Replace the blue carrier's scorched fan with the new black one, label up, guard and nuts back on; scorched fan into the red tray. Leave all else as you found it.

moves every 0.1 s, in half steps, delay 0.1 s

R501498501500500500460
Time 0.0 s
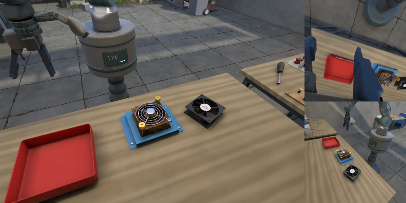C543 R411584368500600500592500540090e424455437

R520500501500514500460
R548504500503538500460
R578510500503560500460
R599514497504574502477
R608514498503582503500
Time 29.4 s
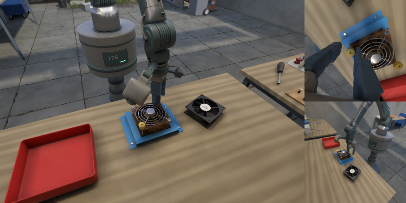C543 R506612364500600500454500411038e474478421

hold
hold
R501498504499500501462
R501498507
R500498506500500500500
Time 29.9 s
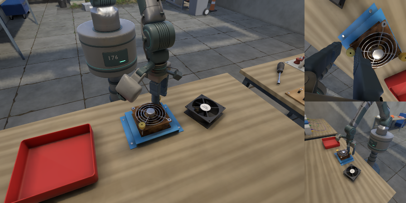C543 R506612364500600500444500417038e474478421

R501496504501490499500
R504496502500450500500
R508496501500406500500
R511496503501384499500
R512496505501380499500
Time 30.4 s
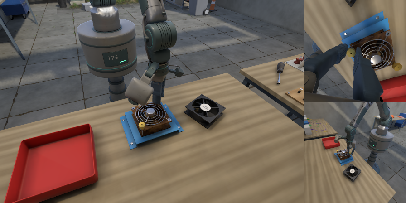C543 R507612364500600500477500403022e475479421

R509496508501380499500
R509496510501380499500
R508496512501380499500
R506496513503380500500
R503496516503380500500
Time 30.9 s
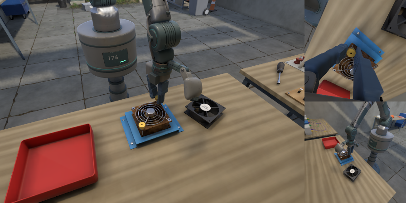C543 R510612364500600499577500437022e476479422

R500494516503380500500
R499494517503380500500
R496494517503380500500
R494494514503380500500
R492494512501382501500
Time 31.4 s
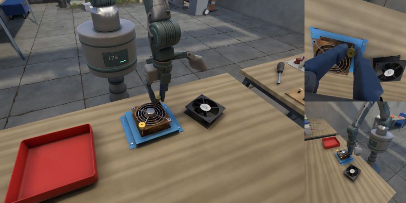C543 R511612367500600499591500542022e477477423

R491494511501382501500
R490494509501380501500
R488494505501380501500
R487494503501382501500
R489494502499382501500
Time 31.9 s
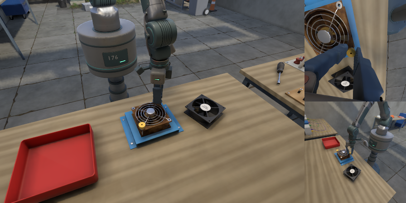C543 R508612369501600500502500600022e475476423

R490494498499380501500
R492496497500380500500
R493496495500382500500
R493496493500382500500
R496496493499390501500
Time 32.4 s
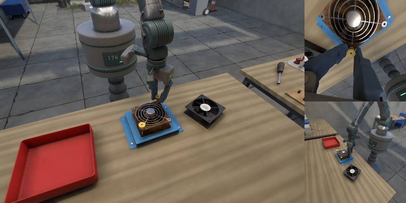C543 R506612368501600500411501546022e474476423

R499498496499430501500
hold
hold
hold
R500482503
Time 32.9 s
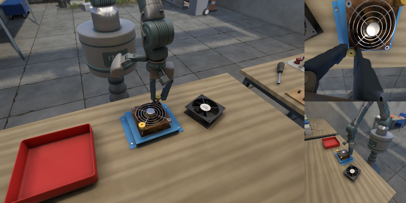C543 R505611366500600500400500494022e474476422

R501468504501506499500
R510466515499534499500
R520474525497566497500
R529486539499584499500
R536496546500592497500
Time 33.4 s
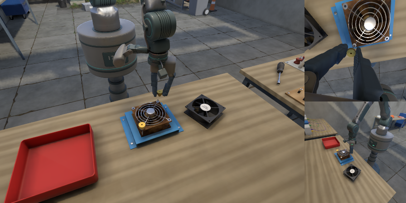C543 R508606369501600499402501520022e474472426

R538502549500594497500
R538500549500594497500
R537500550502594496500
R538504549502596496500
R536514546503596497500
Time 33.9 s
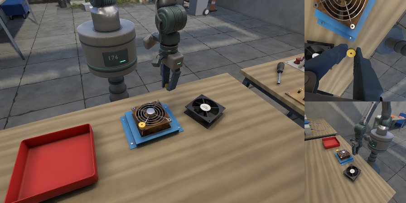C543 R518606382501600497452503588022e479469433

R531526544503596497500
R521538532503596497500
R513548521501598499500
R504552510503598500500
R500550503503590500500
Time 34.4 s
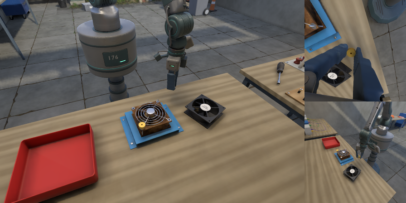C543 R525615391500600499540501592022e487474434

R497542500501558499500
R496536501499522499500
R497526503499504499500
R499518501
R499510501500500500500
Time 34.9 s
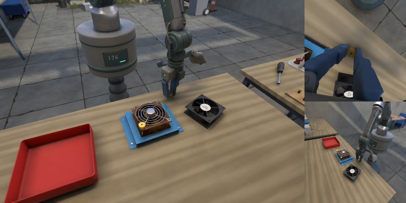C543 R526627392500600500576500565022e491482430

R499506501
R499502501
hold
hold
R499502501500500500516
hold
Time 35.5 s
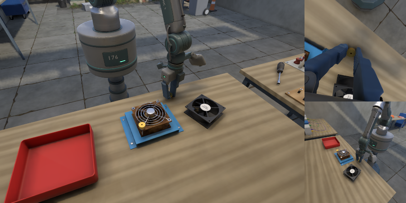C543 R526628392500600500576500565022e492483429

hold
hold
hold
R501494504
R501484504
R500464503
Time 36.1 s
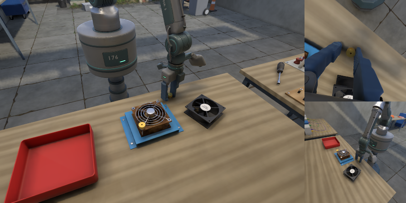C543 R526629392500600500576500565038e492483429

R495448494500516500500
R488440484499544499500
R482434471499570499500
R477426462500586497500
R470428451499596499500
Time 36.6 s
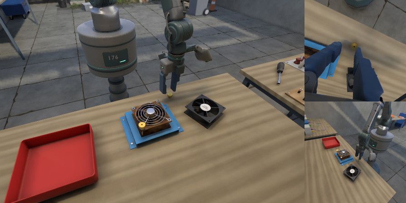C543 R524616389500600499592500540038e487475432

R465440440499598499500
R462460430499600499500
R459478424500600500500
R456490424501600501500
R455496422501600501500
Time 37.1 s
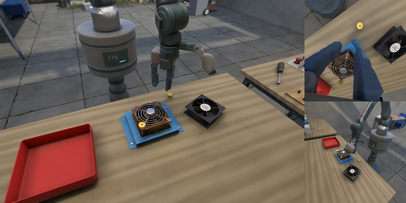C543 R516603372501600499587499451038e477472429

R454498421500598500500
R452498422500598500500
R451498423499600501500
R449498425499600501500
R452500428499596501500
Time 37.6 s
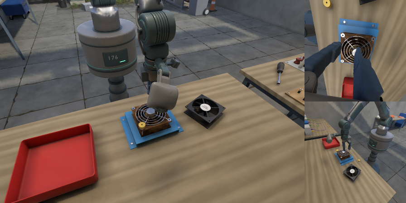C543 R503603350501600501512501401038e470480418

R456502429499590501500
R461504438499578501500
R468504449499566501500
R478502466499546501500
R491500487499520501500
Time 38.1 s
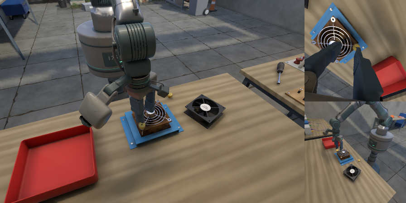C543 R492604332501600501438501422038e464489408

hold
hold
hold
hold
hold
R501498501
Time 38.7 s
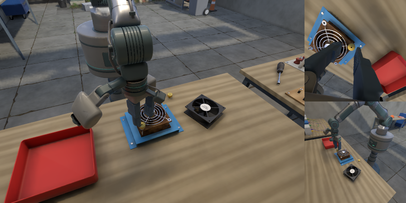C543 R491604330500600500431500428038e464491408

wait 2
R500496503
hold
R500500503
R500516503
R501532501
R501536501
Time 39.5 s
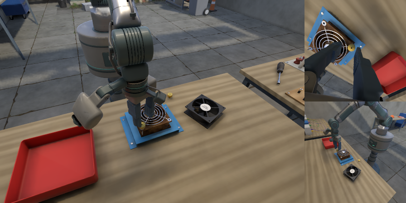C543 R491606330500600500431500428038e464492407

R503530503
R501516504
hold
hold
hold
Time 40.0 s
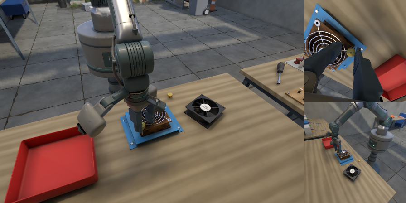C543 R492612330500600500431500428038e465495405

R501498504500500500462
R502500506
hold
R502500506500492500500
R505498503500450500500
R508498501501404499500
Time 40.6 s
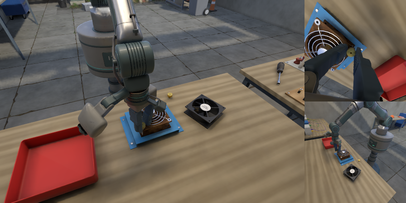C543 R492612330500600500432500426022e465495405

R513498502501384499500
R514498504501380499500
R514498506501380499500
R512498508501380499500
R511498512501380499500
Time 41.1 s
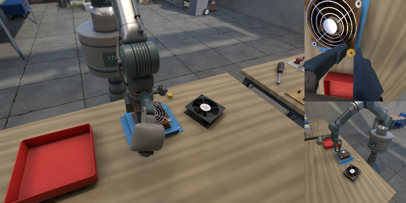C543 R495612329500600500536500407022e467496405

R509498513501380499500
R508498515503380500500
R505498517503380500500
R502498517503380500500
R499498517501380501500
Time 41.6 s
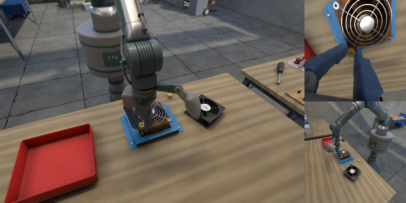C543 R496612332500600499600500492022e468495406

R496498517501380501500
R495498515501380501500
R494498514501380501500
R491498511501380501500
R490498509501380501500
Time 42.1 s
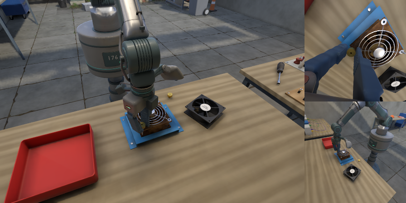C543 R495612334501600499551500586022e467493408

R488498508501380501500
R488498505501382501500
R490498501500382503500
R490498498500380503500
R492498497500380500500
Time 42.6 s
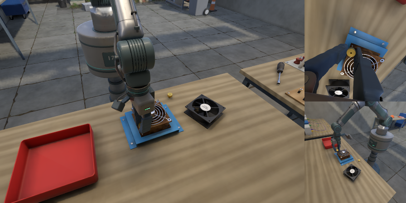C543 R492612334501600500445500584022e465492407

R495498494500382500500
R498498494499390501500
R499498499499430501500
hold
hold
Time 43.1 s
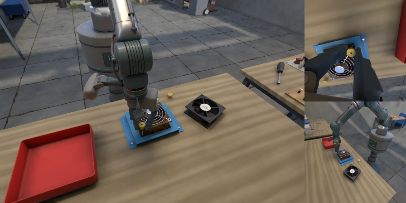C543 R491612333500600501401500512022e465493406

R501498504500500500500
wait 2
R498498504500500500516
R494498505500508500500
R497498511500550500500
R501496513499596501500
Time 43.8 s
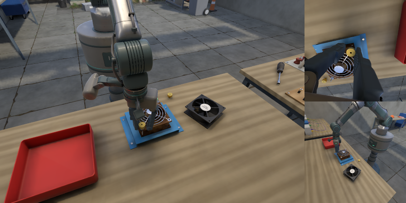C543 R490613333500600500401500513038e465493406

R506496516499616501500
R510498515500618500500
R512498511500618500500
R514496506500620500500
R517496504500620500500
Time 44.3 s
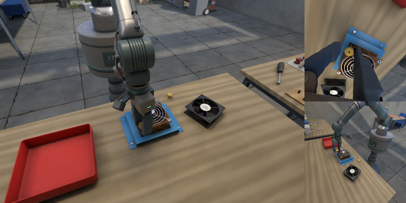C543 R492613336500600500459500591038e466491408

R517498501499618499500
R514498498499618499500
R512498495500618500500
R509498492500618500500
R509498489500618500500
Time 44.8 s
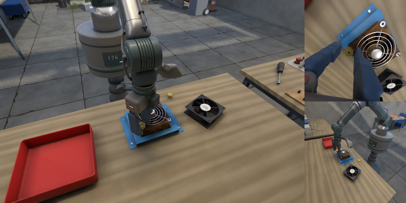C543 R496612335500600500564500577038e468493408

R505496488499620499500
R502498487497620500500
R499498487497618500500
R497498487499618501500
R492496488500618500500
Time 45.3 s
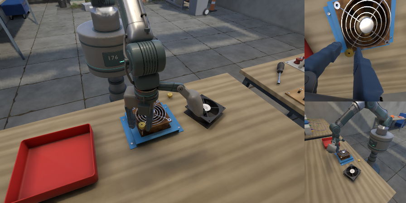C543 R498613332500600500597500476038e468496406

R488496489497618500500
R485498492497618500500
R485498498499618501500
R484498500500618500500
R486496505499618501500
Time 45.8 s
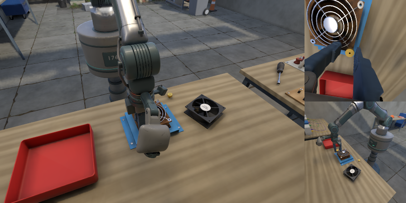C543 R494613329500600500522500402038e467498405

R487496509499620501500
R489496512499610501500
R494496508500568500500
R497498505501524501500
R500498503501504501500
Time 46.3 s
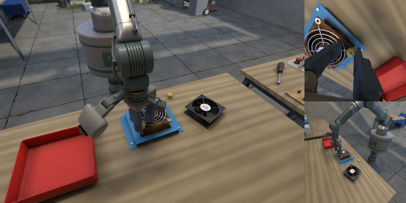C543 R492612330501600500432500426038e465495405

hold
hold
R501498504500498500462
hold
R502496506
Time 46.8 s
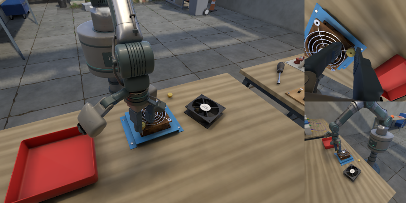C543 R492612330500600500431500428038e465495405

R502496506500492500500
R505496503500450500500
R508496501501406499500
R511496501501384499500
R513496502501380499500
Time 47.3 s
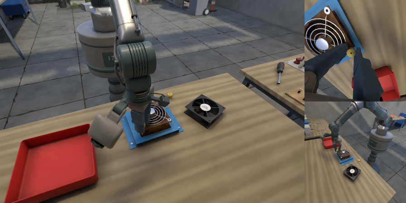C543 R493612329500600500471500404022e466496405

R512496505501380499500
R512496508501380499500
R511496512501380499500
R509496513501380499500
R508496515503380500500
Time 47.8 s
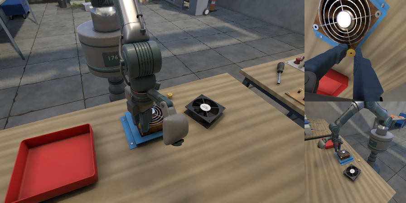C543 R496612330500600499573500432022e467496406

R505496517503380500500
R502496517503380500500
R499496517503380500500
R496496517503380500500
R495496515503380500500
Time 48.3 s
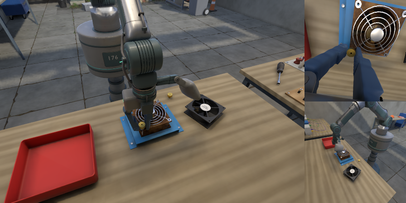C543 R496612333500600499593500536022e468494407

R492496512501380501500
R491496511501380501500
R490496509501380501500
R490496506501380501500
R490496504501380501500
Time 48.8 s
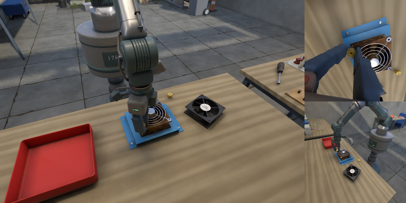C543 R494612335501600500508500600022e466492408

R490496501501382501500
R490496498500382500500
R492496497500380500500
R495496494499380501500
R498496494497390500500
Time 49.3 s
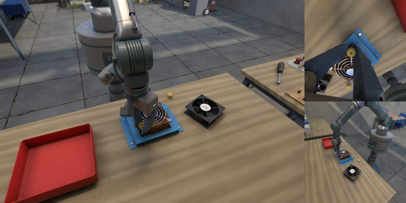C543 R491612334501600501414500551022e465492407

R499496499497432500500
R501496501497474500500
R501496504500496500500
hold
hold
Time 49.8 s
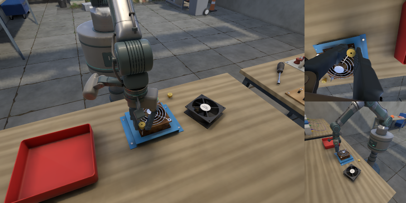C543 R491612332500600500401500511022e465493406

R497498505500500500516
R494498505500508500500
R495496510500550500500
R501496513499596499500
R506498516499616501500
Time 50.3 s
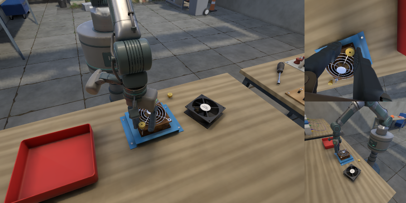C543 R490612334500600500407500536038e464493407

R510498515500620500500
R514496509500620500500
R514496506500618500500
R515498505500618500500
R515498502500618500500
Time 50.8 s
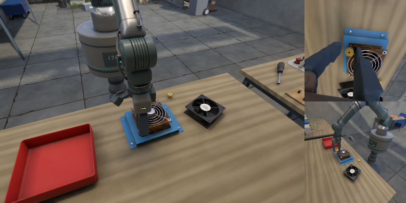C543 R493612336500600500491500600038e466491408

R514496498500618500500
R513496494500618500500
R510498491499620499500
R509498489499620499500
R506498489499618499500
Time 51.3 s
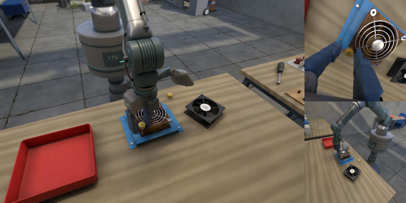C543 R497612334500600500586500552038e468493407

R502496487499618501500
R497498487499618501500
R494498487497618500500
R492498488497618500500
R489496491500618500500
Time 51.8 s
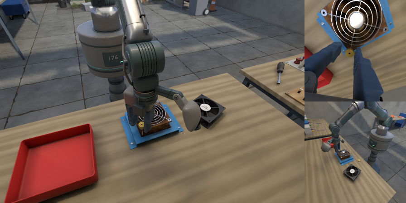C543 R497612330500600500584500446038e468497406

R486498494500620500500
R485498495499620501500
R486496499499618501500
R486496505499618501500
R487496509499618501500
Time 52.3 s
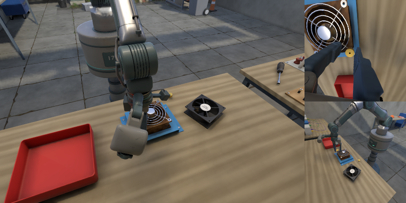C543 R493612329500600501488501401038e466498405

R489498512499610501500
R494496508500568500500
R497498505501524501500
hold
hold
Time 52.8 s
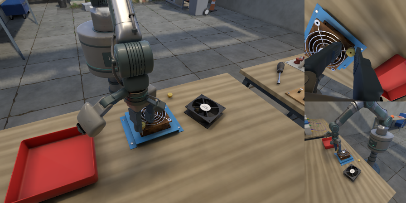C543 R491612330500600500431500428038e465495405

R501498504500500500462
hold
R501498504
R503498503500490500500
R507498502500450500500
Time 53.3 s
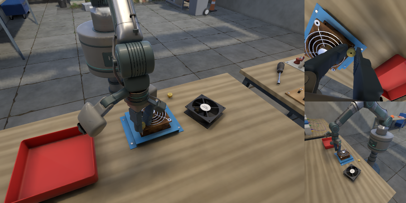C543 R492612330500600500431500427022e465495405

R510498499501406499500
R511498501501384499500
R513498502500380497500
R512498505500380497500
R512498508501380499500
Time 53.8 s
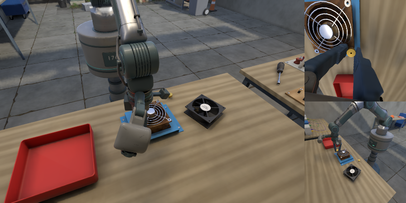C543 R494612329499600500504500400022e466497405

R512498511501380499500
R509498513501380499500
R508498515501380499500
R506498516503380500500
R502498517503380500500
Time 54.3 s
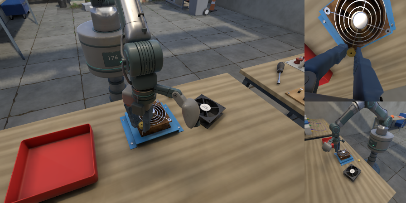C543 R496612331500600499596500471022e468495406

R499496517503382500500
R498496515503382500500
R495496515503380500500
R494496514503380500500
R491496511501380501500
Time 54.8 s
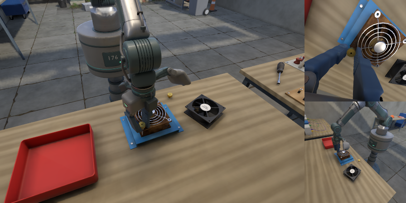C543 R496612334501600499568500573022e467493407

R490498509501380501500
R490498506501380501500
R490498504501382501500
R490498501501382501500
R490498498500380500500
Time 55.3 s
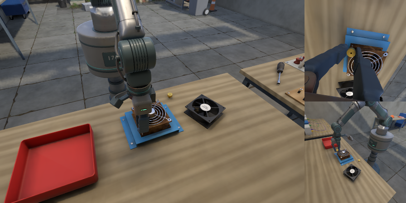C543 R493612335501600500465500594022e466492408

R492498497499380501500
R495498494499382501500
R498498494499390501500
R499498499499430501500
hold
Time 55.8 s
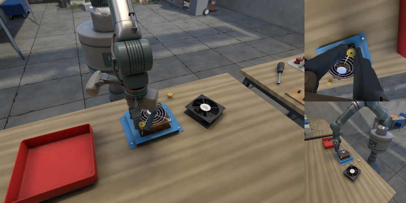C543 R491612333500600501403500523022e465493406

hold
R501498504500500500500
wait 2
R497498505500502500516
R494498505500510500500
R494498511500550500500
R499496514500594500500
